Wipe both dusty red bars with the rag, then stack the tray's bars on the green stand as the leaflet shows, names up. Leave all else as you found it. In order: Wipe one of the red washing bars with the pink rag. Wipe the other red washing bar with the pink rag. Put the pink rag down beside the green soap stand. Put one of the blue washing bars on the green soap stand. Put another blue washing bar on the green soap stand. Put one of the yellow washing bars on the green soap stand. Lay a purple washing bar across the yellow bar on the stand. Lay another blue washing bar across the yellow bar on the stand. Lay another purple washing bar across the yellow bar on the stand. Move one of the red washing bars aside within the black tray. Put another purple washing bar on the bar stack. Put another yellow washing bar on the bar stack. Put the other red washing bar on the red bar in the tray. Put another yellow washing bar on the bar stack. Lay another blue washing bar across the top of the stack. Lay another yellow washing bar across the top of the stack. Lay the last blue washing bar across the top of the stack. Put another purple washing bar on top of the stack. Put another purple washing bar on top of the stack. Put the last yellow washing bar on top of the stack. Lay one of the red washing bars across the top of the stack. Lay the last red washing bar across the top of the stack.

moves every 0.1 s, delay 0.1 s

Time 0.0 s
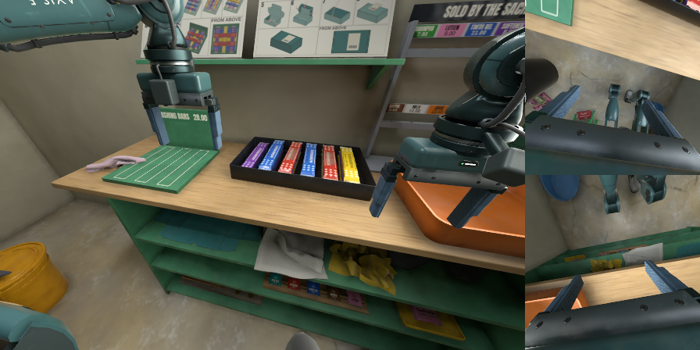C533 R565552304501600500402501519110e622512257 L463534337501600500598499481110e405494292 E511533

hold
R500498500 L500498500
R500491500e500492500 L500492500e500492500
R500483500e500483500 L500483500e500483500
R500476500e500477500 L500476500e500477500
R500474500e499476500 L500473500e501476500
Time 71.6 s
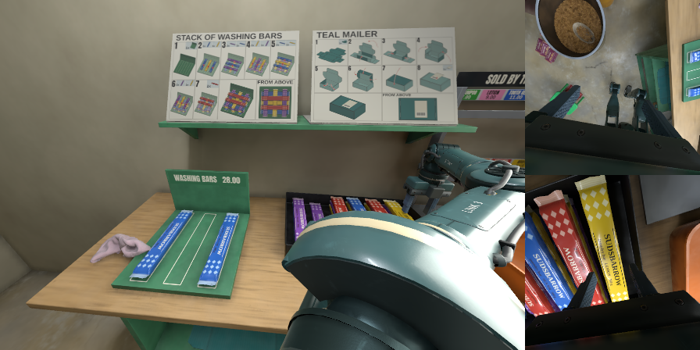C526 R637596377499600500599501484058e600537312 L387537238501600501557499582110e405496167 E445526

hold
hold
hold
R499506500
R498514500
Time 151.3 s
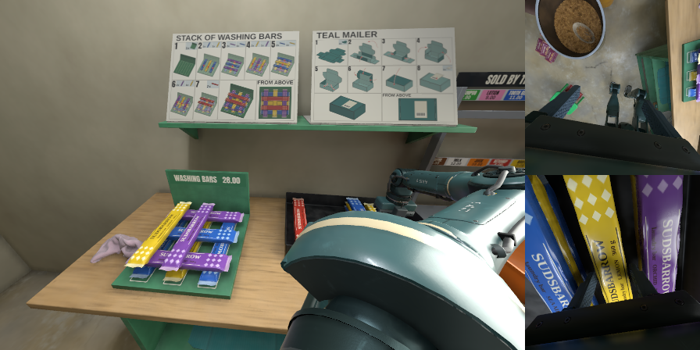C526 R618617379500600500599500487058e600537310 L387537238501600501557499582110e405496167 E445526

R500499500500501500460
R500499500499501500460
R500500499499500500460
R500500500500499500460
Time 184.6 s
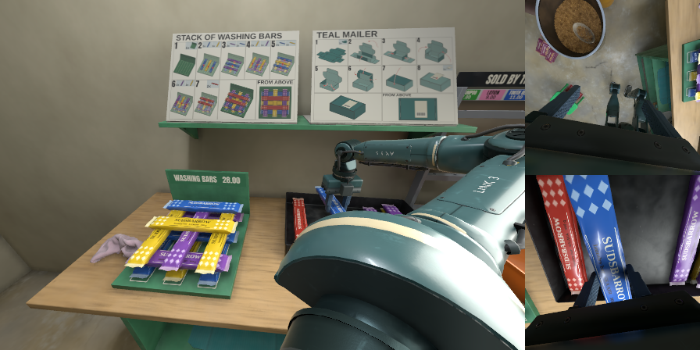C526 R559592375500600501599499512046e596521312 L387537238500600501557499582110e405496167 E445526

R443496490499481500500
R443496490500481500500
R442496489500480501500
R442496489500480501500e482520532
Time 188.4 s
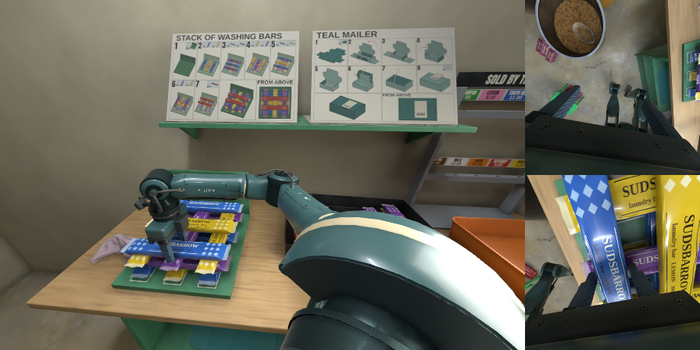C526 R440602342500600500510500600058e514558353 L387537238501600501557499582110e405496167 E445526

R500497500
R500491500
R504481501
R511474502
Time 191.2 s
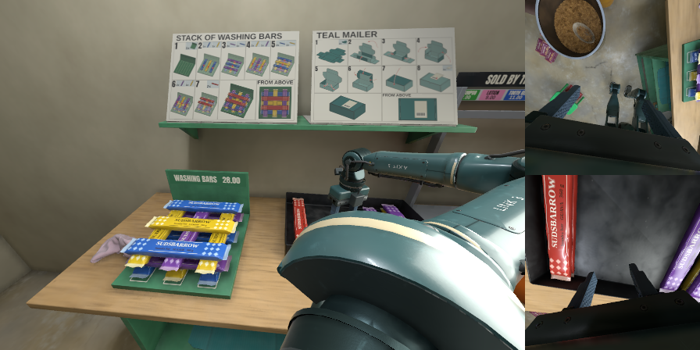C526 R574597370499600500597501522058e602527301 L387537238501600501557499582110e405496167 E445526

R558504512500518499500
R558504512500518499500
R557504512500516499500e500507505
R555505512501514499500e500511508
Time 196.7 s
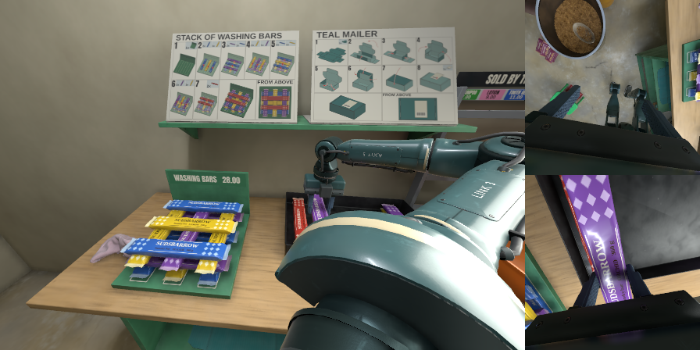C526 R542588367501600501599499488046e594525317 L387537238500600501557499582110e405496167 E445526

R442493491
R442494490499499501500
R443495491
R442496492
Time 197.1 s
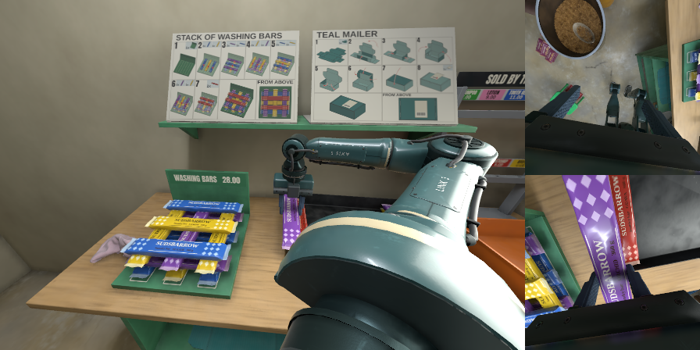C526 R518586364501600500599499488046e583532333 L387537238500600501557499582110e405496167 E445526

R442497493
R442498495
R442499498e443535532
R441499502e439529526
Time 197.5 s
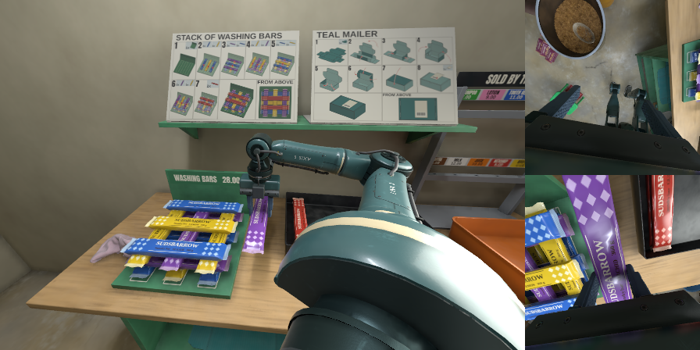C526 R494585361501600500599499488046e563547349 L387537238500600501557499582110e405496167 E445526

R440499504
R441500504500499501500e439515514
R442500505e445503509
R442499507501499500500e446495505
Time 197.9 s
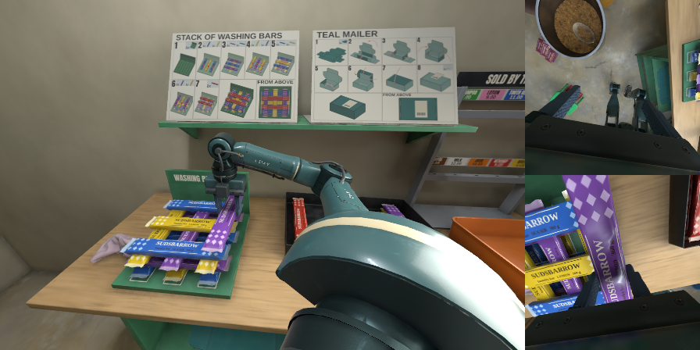C526 R469585363501600499599499489046e538553355 L387537238500600501557499582110e405496167 E445526

R442499507501499500500e444489502
R442500507e444488498
R442499508
R442499508
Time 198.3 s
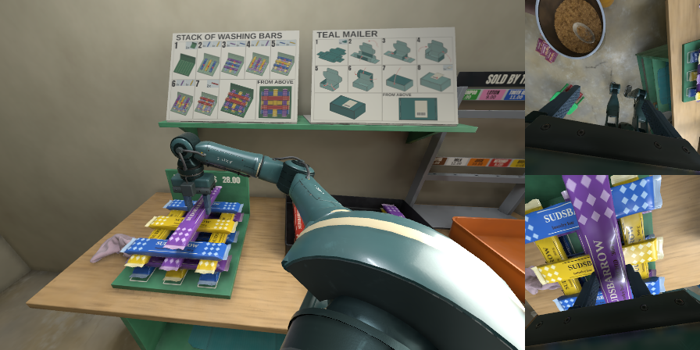C526 R445585366501600500599499490046e514549354 L387536238501600501557499582110e405496167 E445526

R443500507501499501500
R449503507
R457504506
R469507506
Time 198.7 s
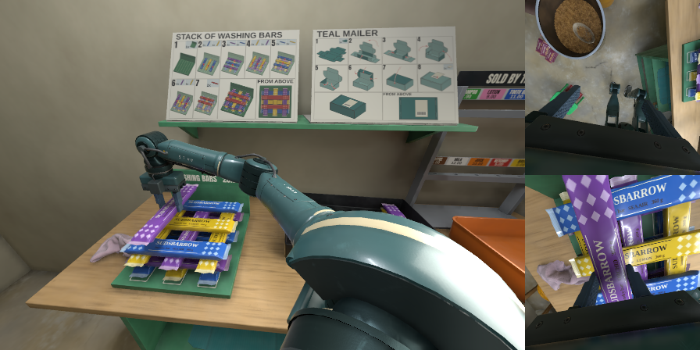C526 R423586368501600500600499490046e491546346 L387536238500600501557499582110e405496167 E445526

R483511504
R493511503
R499508501
R500503501
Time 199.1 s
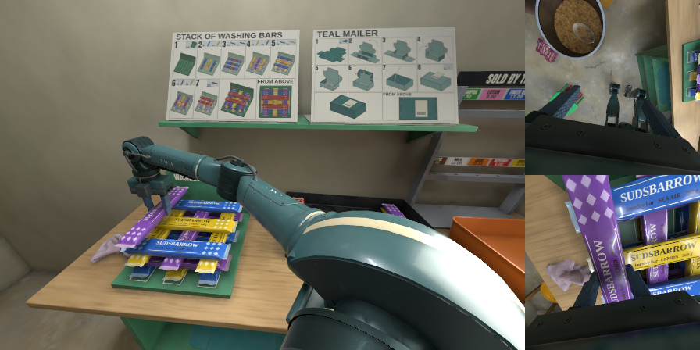C526 R416590369501600500600499491046e486546343 L387536238500600501557499582110e405496167 E445526

hold
hold
hold
R501503499
R501508498
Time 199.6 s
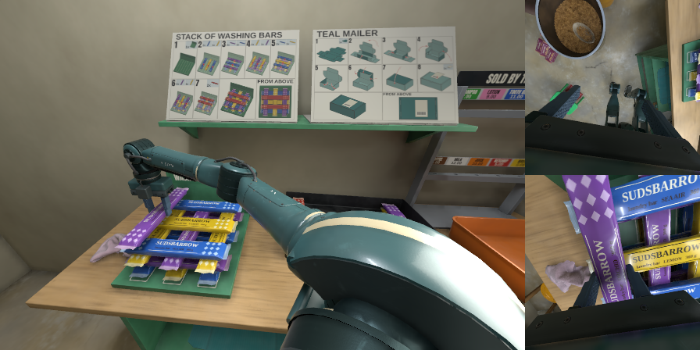C526 R416591369501600500600499491046e486547343 L387536238501600501557499582110e405496167 E445526

R501512498500499501500
R500512499
R500509500
R500506500500500500512
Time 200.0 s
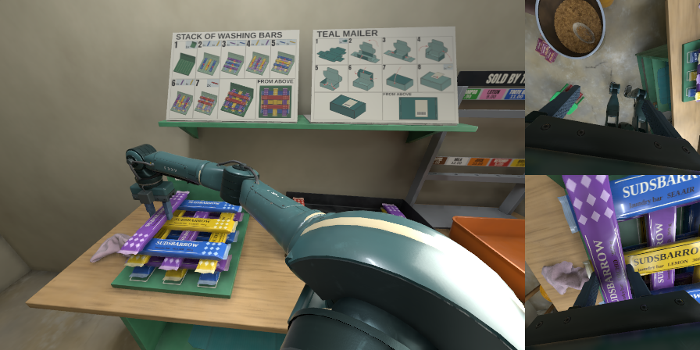C526 R417596369500600500600500491046e487550344 L387536238501600501557499582110e405496167 E445526

hold
hold
hold
hold
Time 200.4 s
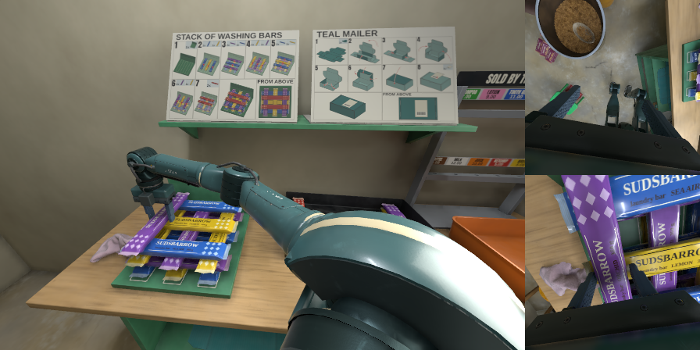C526 R417596369500600500600500491058e487550344 L387536238501600501557499582110e405496167 E445526

hold
R500495500
R501488500
R504476499
R510469497
R524474494
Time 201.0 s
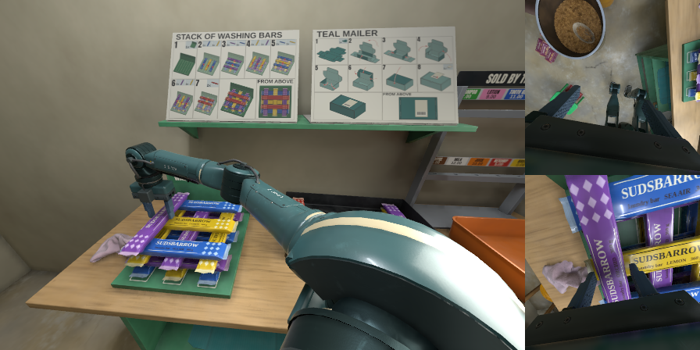C526 R418590368500600500600500491058e489547345 L387536238501600501557499582110e405496167 E445526

R538484491
R550494491
R555498493499501500500
R558500496
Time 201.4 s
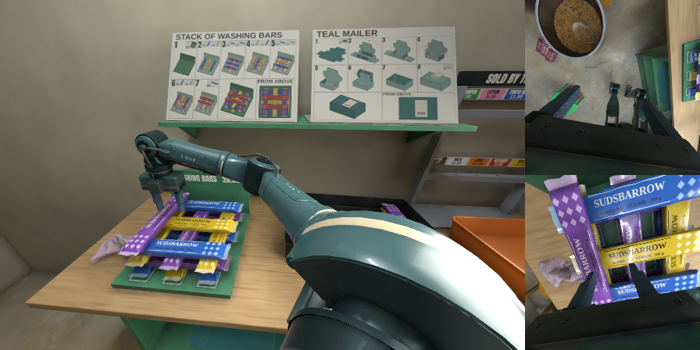C526 R434583365499600501600501491058e509548353 L387536238501600501557499582110e405496167 E445526

R558501499
R558501501
R558501502499501499500
R558500503
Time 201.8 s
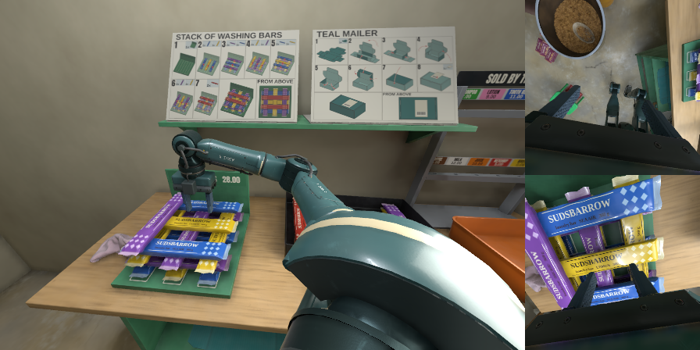C526 R458584365499600501600501490058e533549356 L387536238501600501557499582110e405496167 E445526

R558500504
R557500504
R557501504499501499500
R557501504
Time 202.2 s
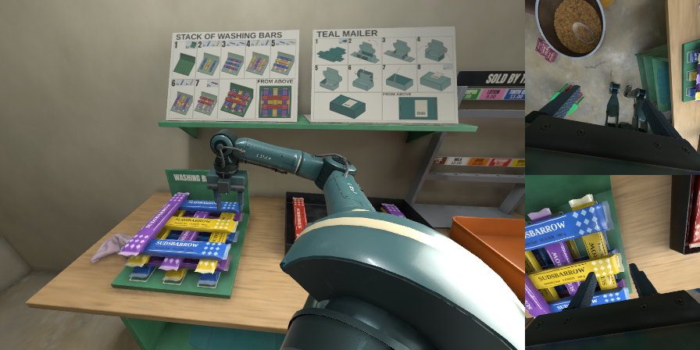C526 R481584367499600501599501490058e556547351 L387536238501600501557499582110e405496167 E445526

R557501504
R557501504
R557501504500501500500
R557502504
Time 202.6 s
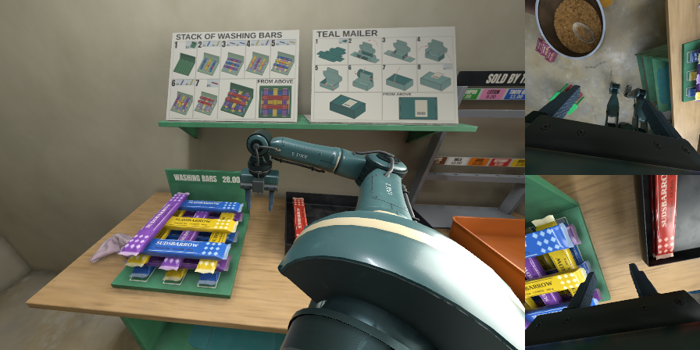C526 R505584368499600500599501489058e577540340 L387536238501600501557499582110e405496167 E445526

R557502504500501499500
R557503504
R557504505e528488464
R557504505500501500500e525493464
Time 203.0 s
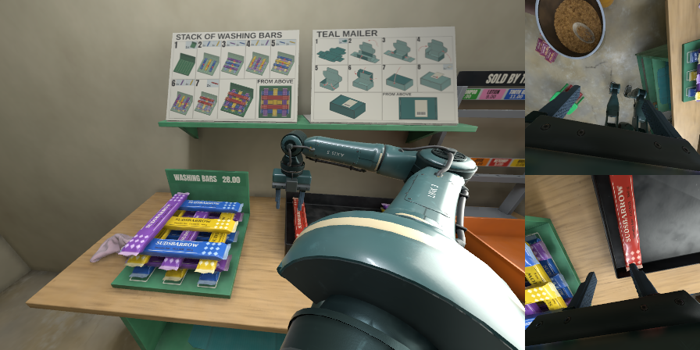C526 R529585370500600500599500487058e592533324 L387536238501600501557499582110e405496167 E445526

R556504505e521495466
R557505504500501499500e518494467
R556505504e514495471
R557505504500501499500e512498473
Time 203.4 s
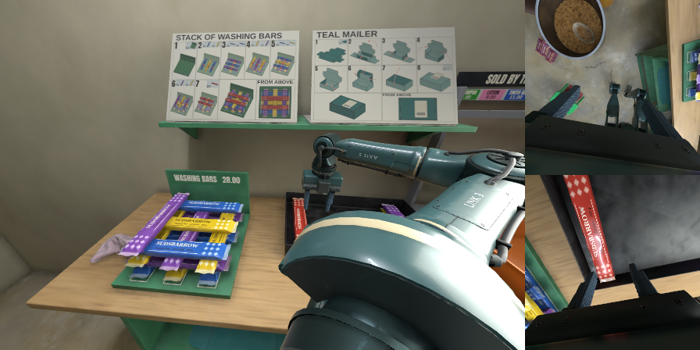C526 R552588372499600500599501486058e599531311 L387537238501600501557499582110e405496167 E445526

R557505505e509500478
R557505505e507499481
R557505505e506501483
R557504504500501499500e504501488
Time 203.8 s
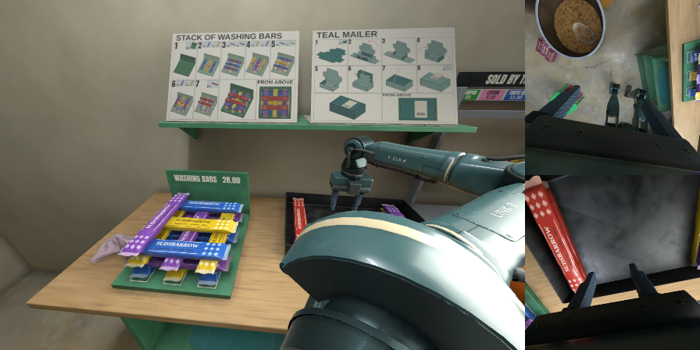C526 R576590373499600500599501486058e603532302 L387537238501600501557499582110e405496167 E445526

R557505504e503503491
R557505504e502504495
R557505505501501499500e501504499
R557505505e500506504
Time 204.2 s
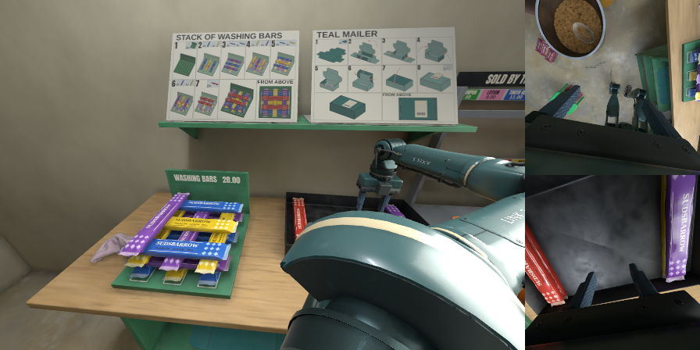C526 R599592375499600500599501484058e603533300 L387537238501600501557499582110e405496167 E445526

R557505505
R555505504500500499500
R553506504
R545508504
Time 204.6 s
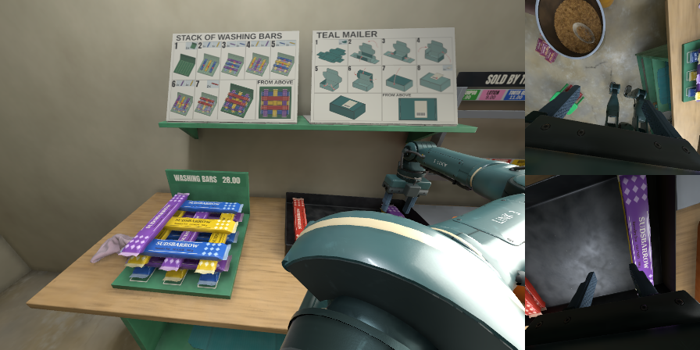C526 R623594376499600500599501484058e602536305 L387537238500600501557499582110e405496167 E445526

R535511503500500499500
R522512502
R510512502
R503510502
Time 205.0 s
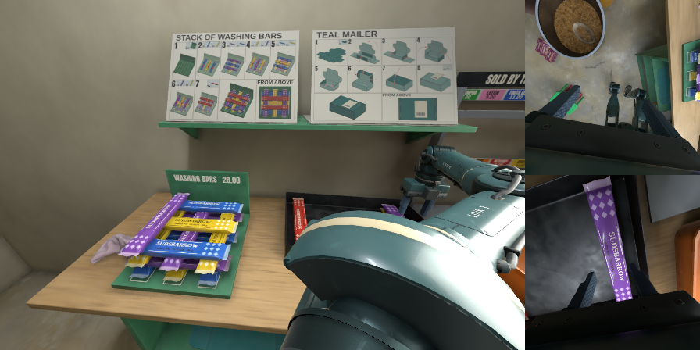C526 R635599377499600500599501484058e600539311 L387537238501600501557499582110e405496167 E445526

R500506501
R500503500
R500502500
hold
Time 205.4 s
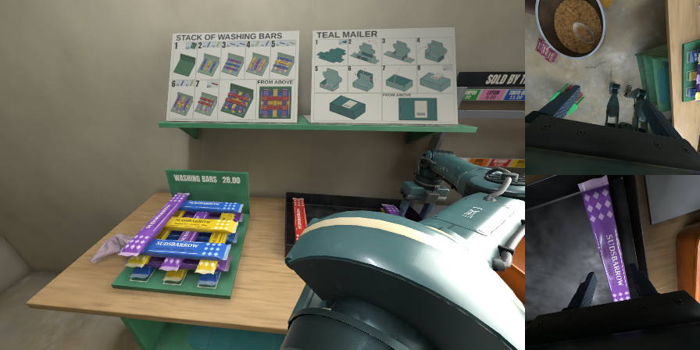C526 R636601378500600500599500484058e600540311 L387537238501600501557499582110e405496167 E445526

R500501500
hold
hold
R500506500
R500514499
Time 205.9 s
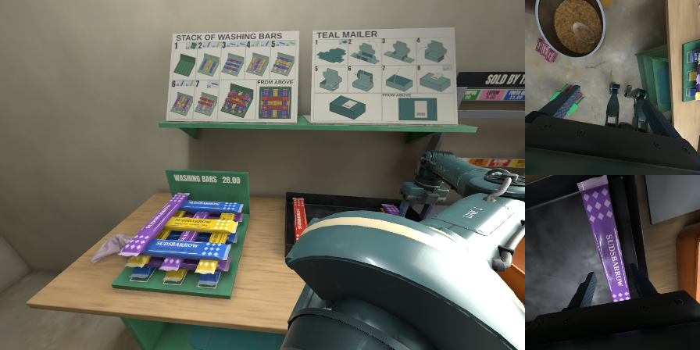C526 R636602378500600500599500484058e600541311 L387537238501600501557499582110e405496167 E445526

R500524499499501500500
R500531499
R500529500
R500521500e498514500
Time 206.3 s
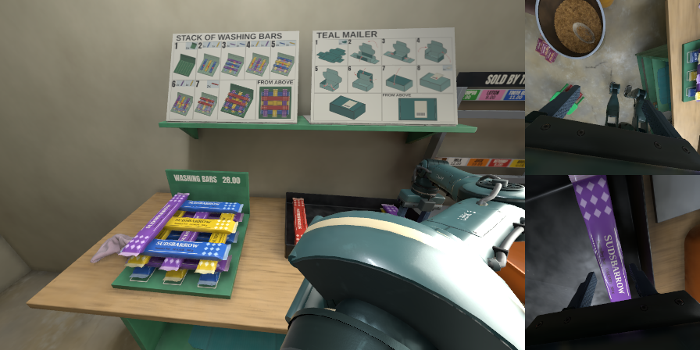C526 R636612377500600499598500483058e599546313 L387537238501600501557499582110e405496167 E445526

R500511500
hold
hold
hold
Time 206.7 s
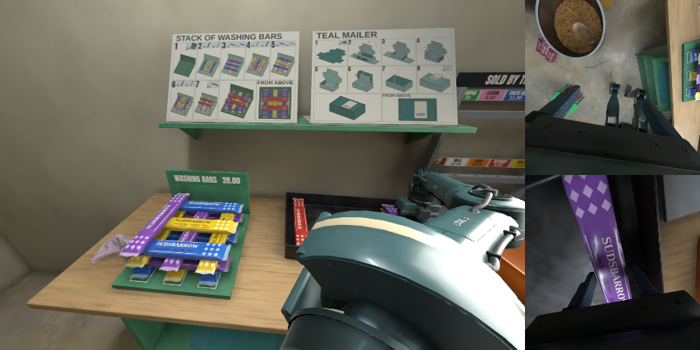C526 R636617377500600499598500483058e599549313 L387537238500600501557499582110e405496167 E445526

R499500500500500500460
R500500500500500500460
R500500500500500500460
R500500500500500500490
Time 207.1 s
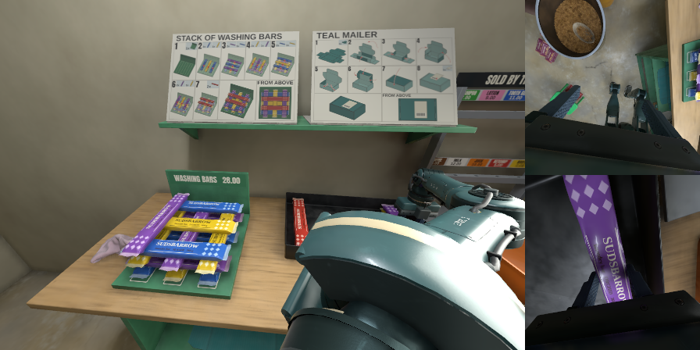C526 R636617377500600499598500483047e599549313 L387537238501600501557499582110e405496167 E445526

R500500500500500500490
R500500500500500500490
R500496500
R500490500
R500478500
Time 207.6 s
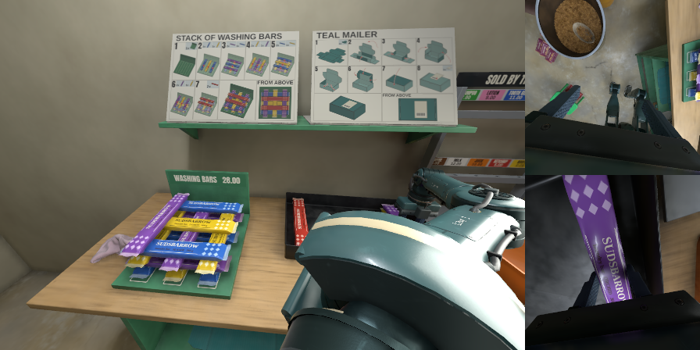C526 R636615377500600499598500483046e599548313 L387537238500600501557499582110e405496167 E445526

R499465500
R492459499
R479462497
R464470495
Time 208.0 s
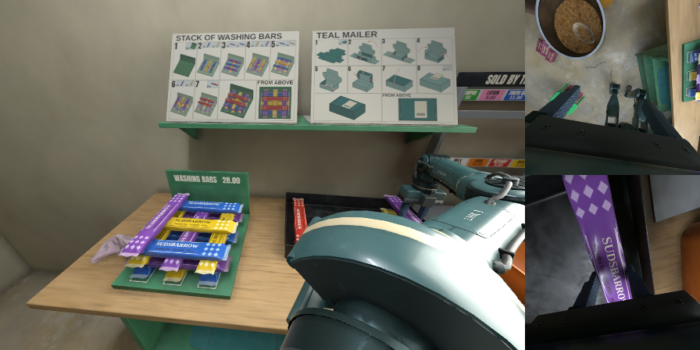C526 R632601377500600499598500483046e601539308 L387537238500600501557499582110e405496167 E445526

R452480494501499500500e509488474
R444487493501499501500e507491477
R442491493e504492483
R441493492500499501500e502492489
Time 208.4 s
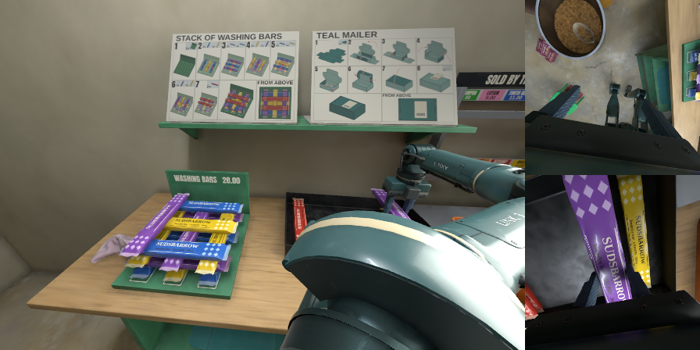C526 R611594374501600500599499483046e604534299 L387537238500600501557499582110e405496167 E445526

R441494493e501495493
R441494493500499501500
R440494493
R440493492500499501500
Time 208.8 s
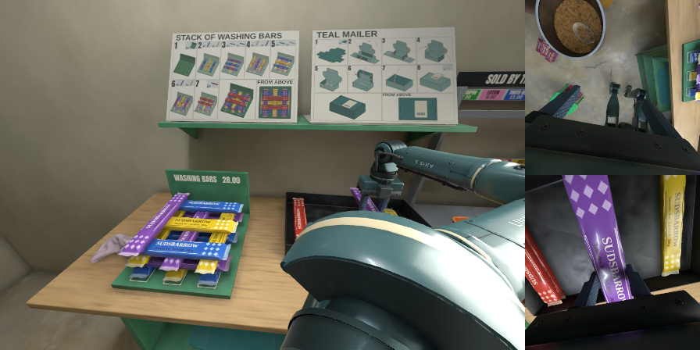C526 R587592371501600500599499485046e604531298 L387537238500600501557499582110e405496167 E445526

R441493492e497500511
R442494493499499501500
R442494494
R441494493500498501500
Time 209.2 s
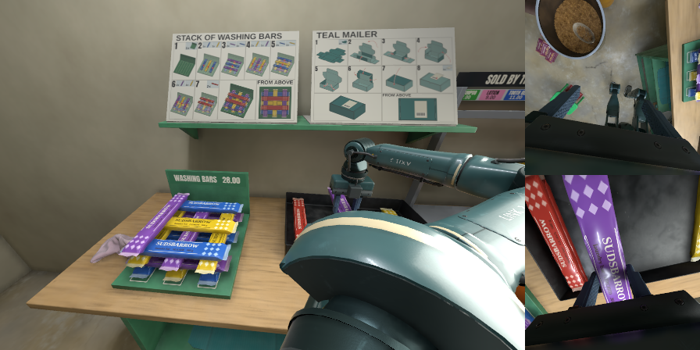C526 R563590368501600500599499486046e602531304 L387537238500600501557499582110e405496167 E445526

R441493492
R443493492500499501500e487505530
R443493492e484509534
R442493493500499501500
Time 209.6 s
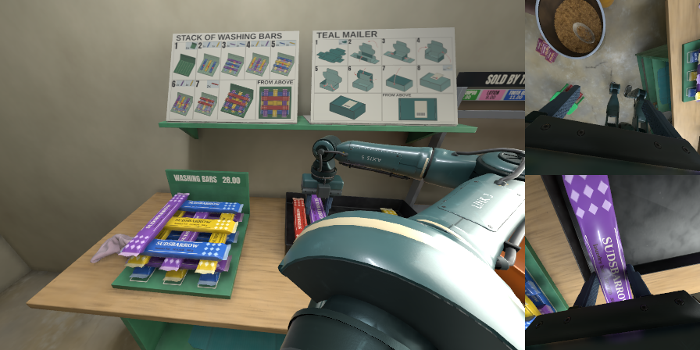C526 R539587365501600500599499487046e596532316 L387537238500600501557499582110e405496167 E445526

R442494493
R442495492
R442495492499499501500
R442495493499498501500
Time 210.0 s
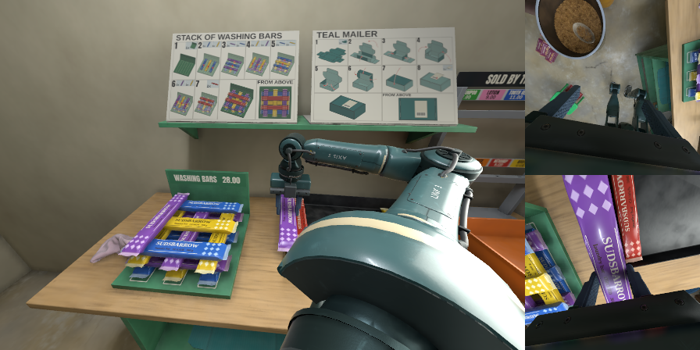C526 R515585362500600500599500488046e584536333 L387537238500600501557499582110e405496167 E445526

R443497493
R442498494500499500500
R442499497501499500500
R442499501
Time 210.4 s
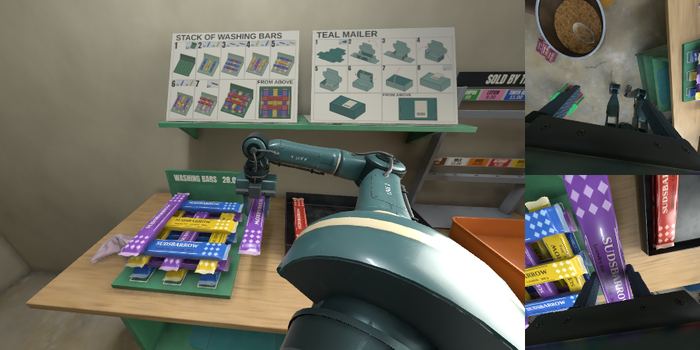C526 R491584360501600500599499490046e564545348 L387537238500600501557499582110e405496167 E445526

R444499505e445514520
R450501508500499501500e450509514
R459505509e459505509
R471509507e474507504
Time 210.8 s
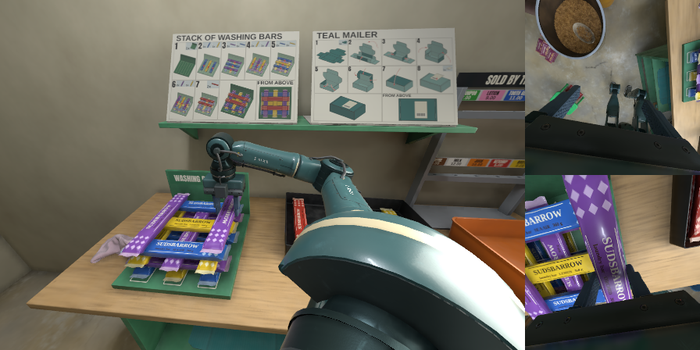C526 R470585363500600500600500491046e543550355 L387536238501600501557499582110e405496167 E445526

R485511504e488506501
R496511501e497502500
R500509500
hold
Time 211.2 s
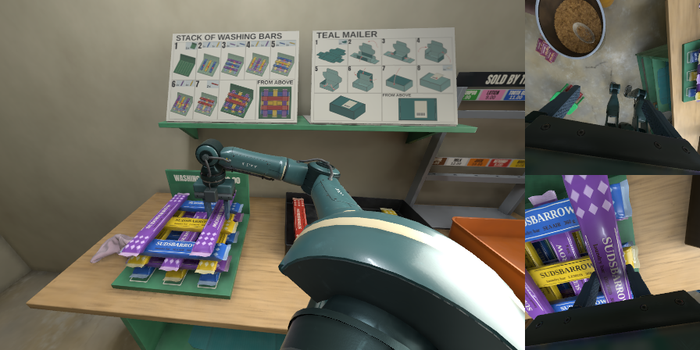C526 R466590364500600500600500491046e539552355 L387537238501600501557499582110e405496167 E445526

R501500500
hold
hold
hold
R500504500
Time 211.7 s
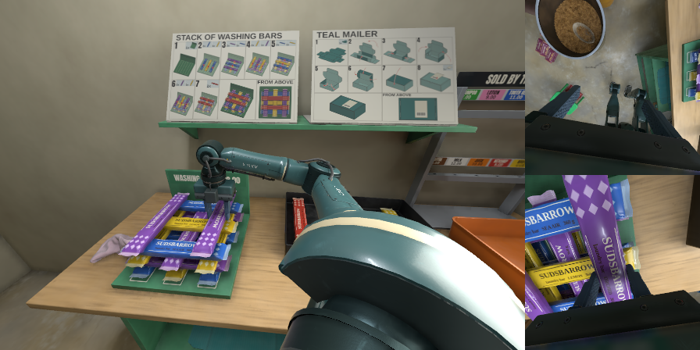C526 R466590364500600500600500491046e540552355 L387537238501600501557499582110e405496167 E445526

R501509501
R501513501
R500513500500501500500
R500510499
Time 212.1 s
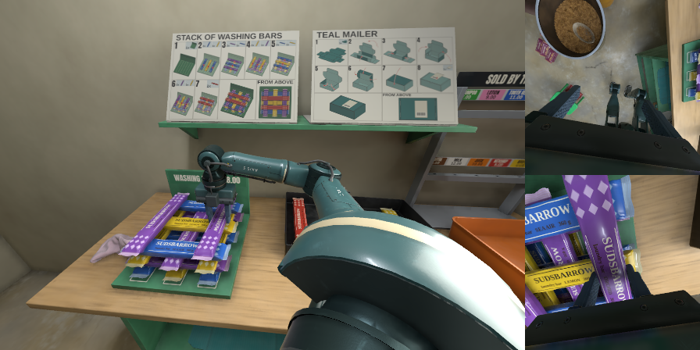C526 R467595364500600500600500491046e540553355 L387537238501600501557499582110e405496167 E445526

R500506500500500500512
R500504500
hold
hold
